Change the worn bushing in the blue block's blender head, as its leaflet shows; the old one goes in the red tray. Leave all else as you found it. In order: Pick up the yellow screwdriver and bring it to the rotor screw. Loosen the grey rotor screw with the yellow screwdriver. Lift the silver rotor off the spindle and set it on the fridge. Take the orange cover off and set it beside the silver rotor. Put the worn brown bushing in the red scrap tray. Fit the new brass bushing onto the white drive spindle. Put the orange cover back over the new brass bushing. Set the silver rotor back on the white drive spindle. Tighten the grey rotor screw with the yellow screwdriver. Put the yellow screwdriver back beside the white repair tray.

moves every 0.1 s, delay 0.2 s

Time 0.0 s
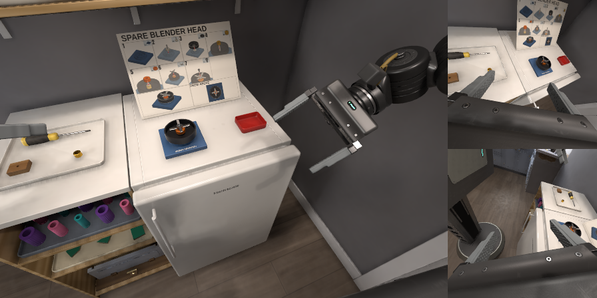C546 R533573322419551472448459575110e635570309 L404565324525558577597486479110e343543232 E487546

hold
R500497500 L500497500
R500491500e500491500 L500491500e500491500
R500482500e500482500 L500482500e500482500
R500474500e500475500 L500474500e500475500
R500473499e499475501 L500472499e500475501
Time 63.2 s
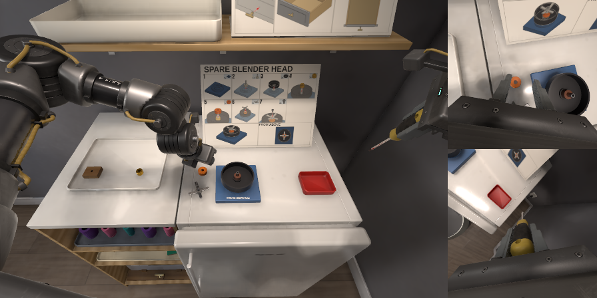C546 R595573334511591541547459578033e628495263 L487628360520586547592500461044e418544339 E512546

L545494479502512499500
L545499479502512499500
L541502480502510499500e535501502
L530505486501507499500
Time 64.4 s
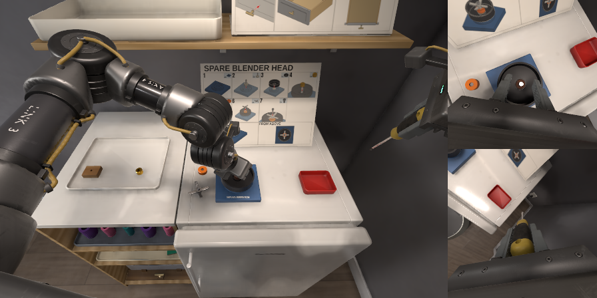C546 R595572334511591541547459578033e628494262 L511627349531584544582500442044e438544342 E512546

L499520500
L500516501
L500509500
L500503499500501500500
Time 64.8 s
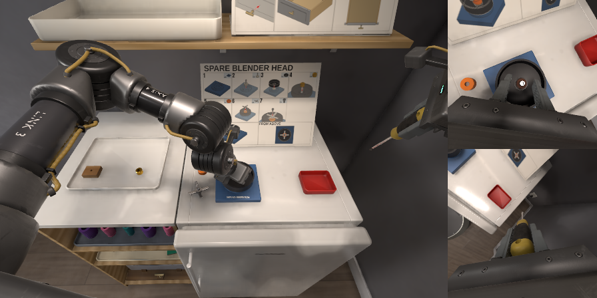C546 R595572334511591541547459578033e628494262 L511634349531584544582500442044e438550342 E512546

hold
hold
hold
L500500500500500500460
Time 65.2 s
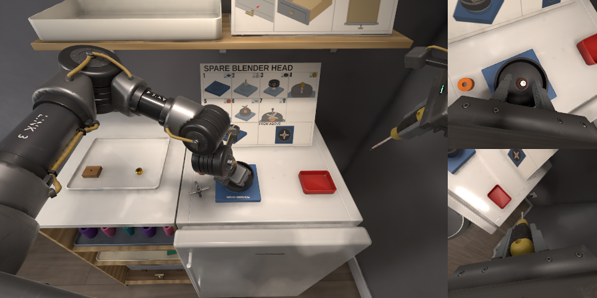C546 R595572334511591541547459578033e628494262 L511635349531584544581500442044e438551342 E512546

L500500500500500500460
L500500500500500500460
L500500500500500500460
hold
hold
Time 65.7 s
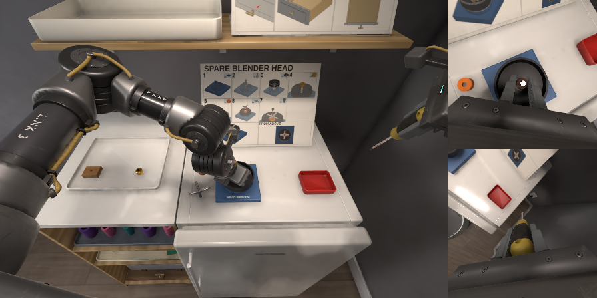C546 R595572334511591541547459578033e628494262 L511635349531584544581500442021e438551342 E512546

L500497500
L500494500
L500489499
L500486499
L500484499
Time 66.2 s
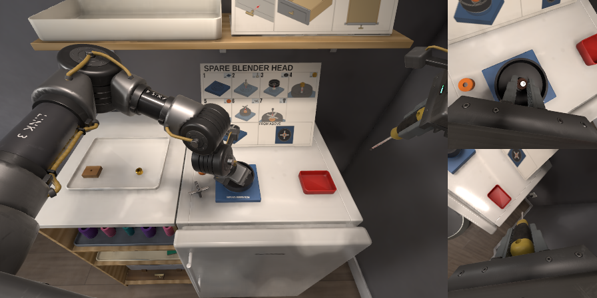C546 R595572334511591541547459578033e628494262 L511633349531584544581500442021e438549342 E512546

L499485500
L499489500
hold
L500498500
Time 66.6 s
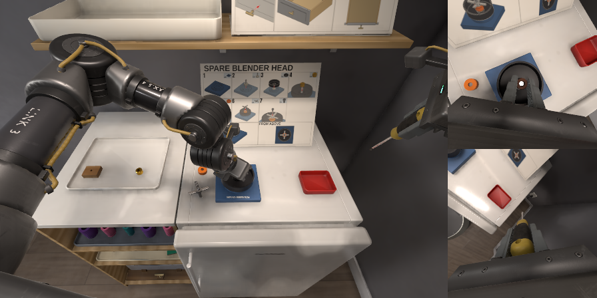C546 R595572334511591541547459578033e628494262 L511628349531584544581500442021e437545342 E512546

hold
hold
L509497500500501500500
L519494500500502500500
L535495499500504500500e528497499
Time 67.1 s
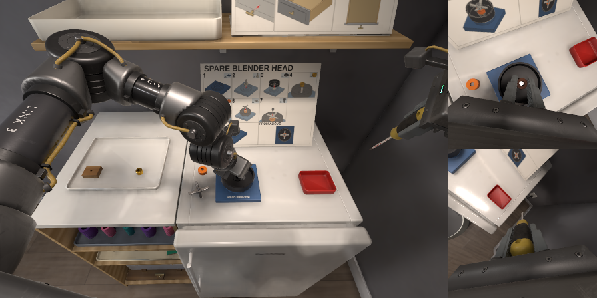C546 R595572334511591541547459578033e628494262 L511627349531584544581500442021e438544342 E512546

L546498499500506500500e535498497
L554501499500508500500
L554502499500508500500
L555501499500508499500
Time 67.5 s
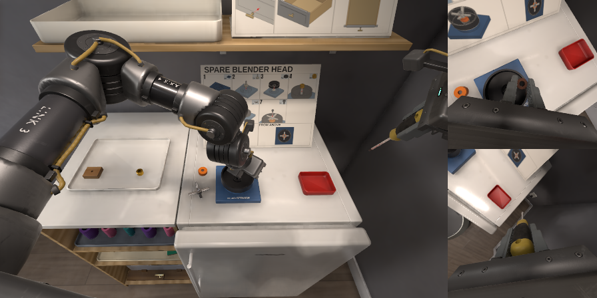C546 R595573334511591541547459578033e628495262 L526626349534584542577500437021e451545341 E512546

L553503499501507499500
L554506498501507499500
L554508498500507500500
L553509499500508500500
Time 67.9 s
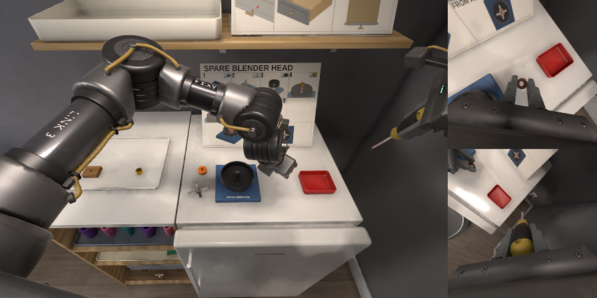C546 R595572334511591541547459578033e628494262 L547627349538584538570500429021e467548337 E512546

L552509499500508499500
L547510499501507499500
L538510499501505499500
L525512499
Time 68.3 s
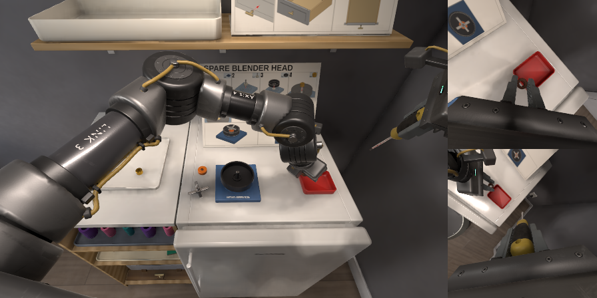C546 R595572334511591541547459578033e628494262 L568630349542584534563500422021e482552331 E512546

L511513500500502500500
L502510501500501500500
hold
hold
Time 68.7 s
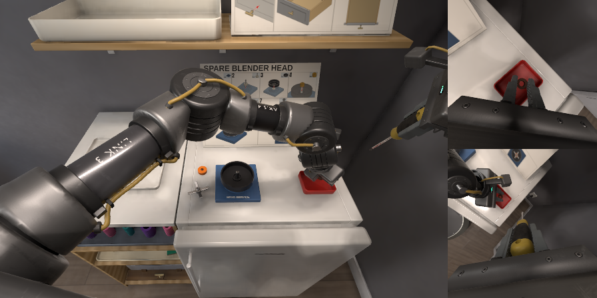C546 R594572334511591541547459578033e628494262 L577635349543584532559500419021e488556328 E512546

hold
L500500499
hold
L500501500
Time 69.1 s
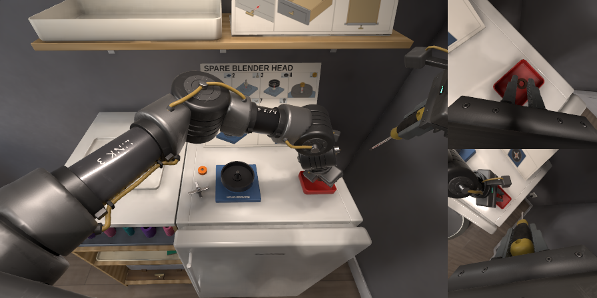C546 R595572334511591541547459578033e628494262 L577635349544584532559500419021e488557328 E512546

L499507501
L499513501e501506499
L499516501e502507498
L500514501
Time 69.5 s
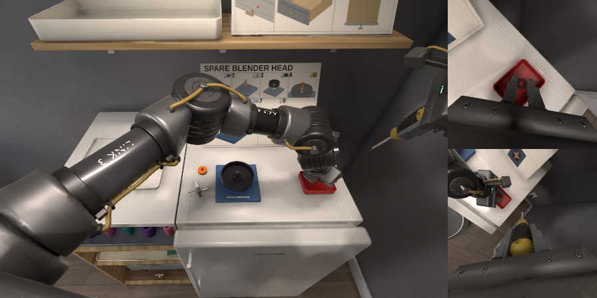C546 R595572334511591541547459578033e628494262 L577638350544584532559500419021e489558328 E512546

L500512500
L499509500
L499505500
hold
